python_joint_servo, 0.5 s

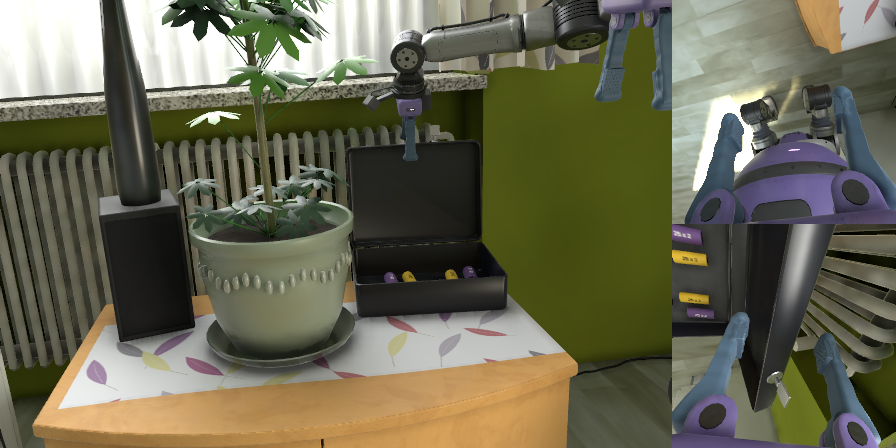R joints 47 57 -39 44 44 -80 -10, 477 -738 290, -6 -36 -93, -13 -92 37, 76. L joints 83 3 -84 98 84 -97 95, 371 -62 434, 0 0 -100, 0 -100 0, 100. Torso joints 67. Camera 776 602 505, -9 -96 -27, -99 11 -6
right.servo_j([0.827, 0.996, -0.674, 0.776, 0.768, -1.392, -0.175])
right.gripper.move(0.076)
left.servo_j([1.452, 0.050, -1.463, 1.717, 1.468, -1.689, 1.656])
left.gripper.move(0.100)
torso.move(0.067)

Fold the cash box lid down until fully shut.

right.servo_j([0.796, 0.984, -0.674, 0.762, 0.769, -1.337, -0.197])
